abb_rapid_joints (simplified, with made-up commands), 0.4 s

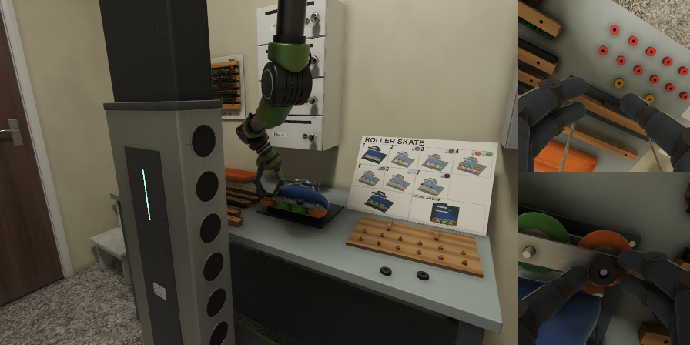R joints -54 4 68 -32 -96 -52, 322 20 86, -1 1 -100, -34 94 1, 25, tips 0 -22 146, 12 20 147, -12 20 147. L joints 52 -16 121 -35 -84 -121, 219 501 278, 0 0 -100, -40 92 0, 28, tips 0 23 146, 12 -22 146, -12 -22 146. Torso joints 823. Base. Camera -499 -523 426, 79 56 -26, 58 -82 -3
T_ROB_R: MoveAbsJ [-54.3,3.7,68.0,-31.6,-95.7,-52.2], v10, fine, tool0;
T_ROB_R: g_MoveTo 25.1;
T_ROB_R: Set_thumb [0.0,-21.7,145.9];
T_ROB_R: Set_index [11.5,20.5,146.9];
T_ROB_R: Set_middle [-11.5,20.3,146.7];
T_ROB_L: MoveAbsJ [52.0,-16.5,120.6,-34.7,-83.6,-121.0], v10, fine, tool0;
T_ROB_L: g_MoveTo 27.9;
T_ROB_L: Set_thumb [0.0,22.8,145.8];
T_ROB_L: Set_index [11.5,-22.2,146.4];
T_ROB_L: Set_middle [-11.5,-22.2,146.4];
Set_torso [823.5];
Set_base [0.0,0.0,0.0];

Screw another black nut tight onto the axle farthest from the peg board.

T_ROB_R: MoveAbsJ [-54.9,-7.9,80.6,-40.7,-58.7,-101.1], v150, fine, tool0;
T_ROB_R: Set_index [11.5,20.6,147.0];
T_ROB_R: Set_middle [-11.5,20.2,146.8];
T_ROB_L: g_MoveTo 28.2;
T_ROB_L: Set_thumb [0.0,22.7,145.8];
T_ROB_L: Set_index [11.5,-22.7,146.7];
T_ROB_L: Set_middle [-11.5,-22.1,146.4];
Set_base [0.1,0.0,0.0];
